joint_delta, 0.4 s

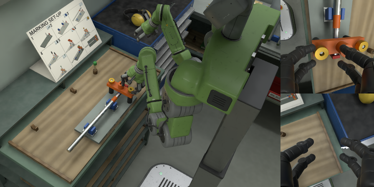R joints 20 -15 61 86 134 128 -136, 532 -364 246, 46 -17 -87, -34 -94 0, 52, tips 19 -34 146, 18 35 147, -18 34 146, -18 -34 146. L joints -45 -8 43 87 111 143 -18, 423 -74 151, 28 0 -96, 96 -2 28, 46, tips 19 31 146, 18 -31 147, -18 -32 147, -18 31 146. Torso joints 816. Base. Camera -74 878 1315, 28 -60 -75, -86 -51 10

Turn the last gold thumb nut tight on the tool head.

Rt500500500i500500500m500500500r500500500 L530565459482426660860500t500500500i500500500m500500500r500500500 B500500500
